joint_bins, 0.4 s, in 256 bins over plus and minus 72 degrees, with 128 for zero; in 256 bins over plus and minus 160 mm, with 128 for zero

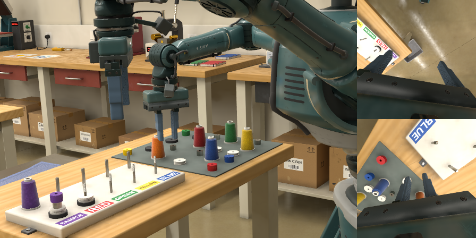R joints 105 78 -110 116 -89 83 -73, 383 -358 98, 1 1 -100, 93 36 1, 28. L joints 128 31 -111 95 -58 89 -123, 448 130 280, 0 0 -100, 0 100 0, 110. Torso joints 411. Base. Camera 339 1143 479, 1 -98 -22, -100 0 -5

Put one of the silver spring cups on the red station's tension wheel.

127 158 133 130 123 136 101 65 128 128 128 128 128 128 128 255 128 128 128 128
